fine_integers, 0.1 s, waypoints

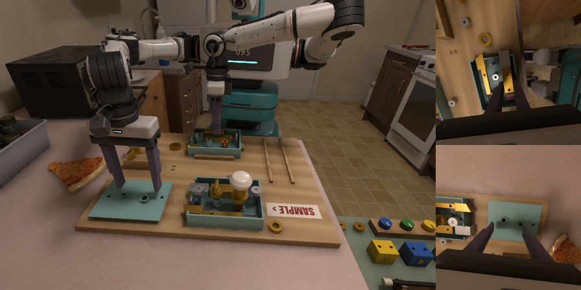R 609 -174 968, -1 0 -100, 8 -100 -1, 81. L 311 -53 969, 0 0 -100, -99 -14 0, 25. Base. Camera 968 95 1331, -83 -18 -53, -22 98 0
60942,-17393,96783,-31336,-1328,209,8058,31131,-5304,96944,23736,-20580,27,2482,0,0,0

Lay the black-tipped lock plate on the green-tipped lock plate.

62511,-17957,95989,-31418,18,-8,8058,31123,-5247,96970,23668,-20573,7,1491,-2,-2,-3
